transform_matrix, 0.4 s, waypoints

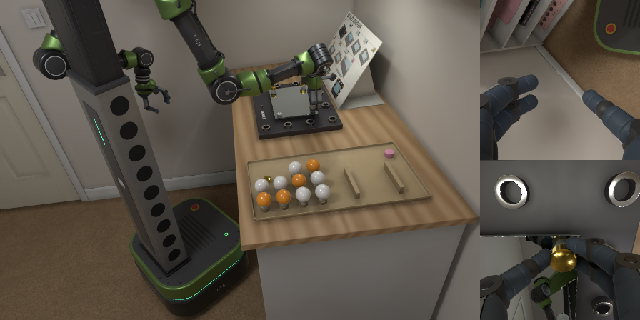R 533 -351 865, -1 0 -100, -56 -83 0, 15, tips 0 -15 144, 12 14 145, -12 19 147. L 165 219 842, 39 0 -92, -92 0 -39, 46, tips 0 32 145, 12 -31 147, -12 -30 147. Base. Camera -439 -1171 1594, 46 65 -61, 75 -65 -12
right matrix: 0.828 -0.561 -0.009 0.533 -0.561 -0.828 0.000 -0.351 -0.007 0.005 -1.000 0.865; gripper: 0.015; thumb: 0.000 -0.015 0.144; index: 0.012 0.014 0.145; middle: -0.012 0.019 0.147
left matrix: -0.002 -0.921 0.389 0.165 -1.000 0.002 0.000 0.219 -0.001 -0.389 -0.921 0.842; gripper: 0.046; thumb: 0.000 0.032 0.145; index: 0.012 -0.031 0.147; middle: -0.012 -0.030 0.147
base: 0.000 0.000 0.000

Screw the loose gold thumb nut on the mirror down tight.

right matrix: 0.259 -0.966 0.004 0.534 -0.966 -0.259 0.001 -0.351 0.000 -0.004 -1.000 0.867; gripper: 0.000; thumb: 0.000 0.012 0.129; index: 0.012 -0.005 0.137; middle: -0.012 -0.008 0.135
left matrix: -0.002 -0.921 0.389 0.164 -1.000 0.001 -0.001 0.219 0.001 -0.389 -0.921 0.842; thumb: 0.000 0.033 0.146; middle: -0.012 -0.031 0.146
